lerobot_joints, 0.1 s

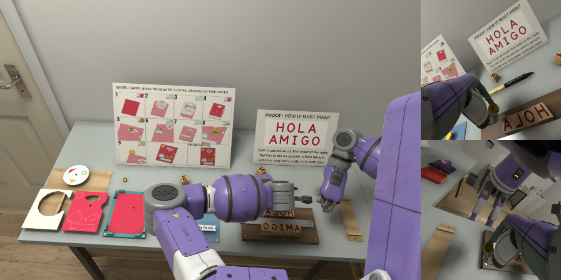R joints 97 27 -85 68 109 -101 -119, 468 -122 88, 1 0 -100, -95 32 -1, 11, tips 15 29 124, 16 63 126, 7 45 63, -10 43 56. L joints 89 35 -90 114 29 -86 93, 489 72 66, 1 -1 -100, -99 -17 -1, 10, tips 15 -29 124, 16 -63 125, 7 -45 63, -10 -43 55. Torso joints 457. Base. Camera -17 260 894, 67 -1 -74, 4 -100 5
{"right_j1.pos": 97.1, "right_j2.pos": 27.0, "right_j3.pos": -85.0, "right_j4.pos": 68.3, "right_j5.pos": 109.4, "right_j6.pos": -100.8, "right_j7.pos": -118.5, "right_grip.pos": 11, "right_thumb_x.pos": 15.4, "right_thumb_y.pos": 28.6, "right_thumb_z.pos": 123.8, "right_index_x.pos": 16.0, "right_index_y.pos": 63.2, "right_index_z.pos": 125.6, "right_middle_x.pos": 6.7, "right_middle_y.pos": 45.0, "right_middle_z.pos": 63.0, "right_ring_x.pos": -9.9, "right_ring_y.pos": 43.0, "right_ring_z.pos": 55.5, "left_j1.pos": 89.5, "left_j2.pos": 35.0, "left_j3.pos": -90.5, "left_j4.pos": 114.1, "left_j5.pos": 29.1, "left_j6.pos": -85.8, "left_j7.pos": 93.0, "left_grip.pos": 11, "left_thumb_x.pos": 15.2, "left_thumb_y.pos": -28.7, "left_thumb_z.pos": 123.6, "left_index_x.pos": 16.1, "left_index_y.pos": -63.0, "left_index_z.pos": 125.2, "left_middle_x.pos": 6.7, "left_middle_y.pos": -45.2, "left_middle_z.pos": 62.5, "left_ring_x.pos": -10.0, "left_ring_y.pos": -43.1, "left_ring_z.pos": 55.5, "t1.pos": 457.2, "forward.pos": 0.0, "left.pos": 0.0, "turn_left.pos": 0.0}

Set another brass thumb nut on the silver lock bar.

{"right_j1.pos": 96.2, "right_j2.pos": 22.7, "right_j3.pos": -87.6, "right_j4.pos": 72.9, "right_j5.pos": 106.7, "right_j6.pos": -102.6, "right_j7.pos": -123.5, "right_grip.pos": 0, "right_thumb_x.pos": 17.0, "right_thumb_y.pos": 43.3, "right_thumb_z.pos": 119.6, "right_index_x.pos": 17.5, "right_index_y.pos": 47.4, "right_index_z.pos": 120.3, "right_middle_x.pos": 6.7, "right_middle_y.pos": 45.1, "right_middle_z.pos": 63.1, "right_ring_x.pos": -9.9, "right_ring_y.pos": 42.4, "right_ring_z.pos": 56.0, "left_j1.pos": 86.2, "left_j2.pos": 35.4, "left_j3.pos": -88.6, "left_j4.pos": 120.7, "left_j5.pos": 29.6, "left_j6.pos": -102.4, "left_j7.pos": 108.9, "left_grip.pos": 0, "left_thumb_x.pos": 17.0, "left_thumb_y.pos": -45.8, "left_thumb_z.pos": 118.2, "left_index_x.pos": 18.1, "left_index_y.pos": -45.5, "left_index_z.pos": 118.7, "left_middle_x.pos": 6.7, "left_middle_y.pos": -45.4, "left_middle_z.pos": 62.6, "left_ring_x.pos": -10.0, "left_ring_y.pos": -42.7, "left_ring_z.pos": 55.7, "t1.pos": 457.8, "forward.pos": 0.0, "left.pos": 0.0, "turn_left.pos": 0.0}
